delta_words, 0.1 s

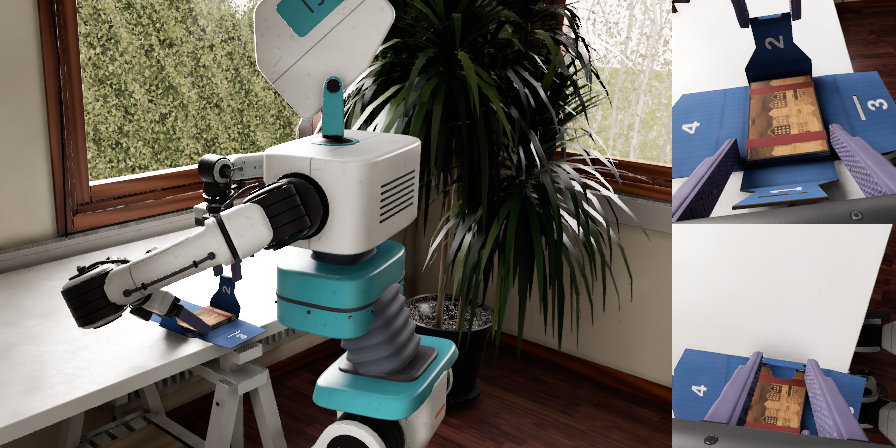R -243 595 1630, 7 99 10, 81 0 -58, 49. L -321 676 1524, 43 66 62, 82 0 -57, 104. Base. Camera 695, 1 28 96, 100 -2 0

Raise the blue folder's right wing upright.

R left 1 down 4 near 1 tipaway 7 tipright 5 close 6 L down 10 near 2 tipnear 1 tipleft 1 close 1 B500500500
